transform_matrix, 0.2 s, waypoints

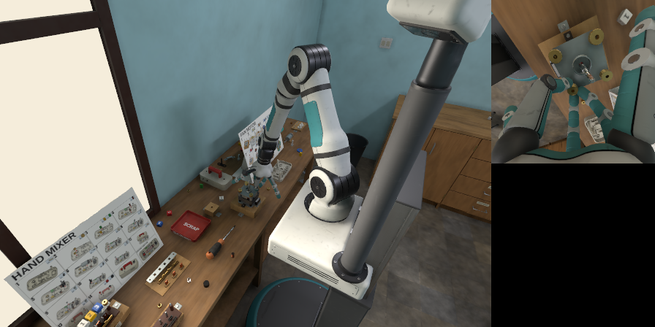R 408 -171 121, 11 7 -99, 25 -97 -4, 13, tips 0 -15 147, 110 -36 131, 9 11 146, -8 13 147, -109 -35 132. Base. Camera -21 662 958, 41 -69 -60, -85 -52 2
matrix: 0.962 0.248 0.113 0.408 0.241 -0.968 0.075 -0.171 0.128 -0.045 -0.991 0.121; gripper: 0.013; thumb: 0.000 -0.015 0.147; index: 0.110 -0.036 0.131; middle: 0.009 0.011 0.146; ring: -0.008 0.013 0.147; little: -0.109 -0.035 0.132
base: 0.000 0.000 0.000

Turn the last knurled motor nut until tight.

matrix: 0.987 -0.088 0.138 0.408 -0.093 -0.995 0.032 -0.170 0.134 -0.044 -0.990 0.121; gripper: 0.001; thumb: 0.000 -0.004 0.141; index: 0.104 -0.034 0.137; middle: 0.004 0.005 0.142; ring: -0.004 0.003 0.141; little: -0.103 -0.033 0.137
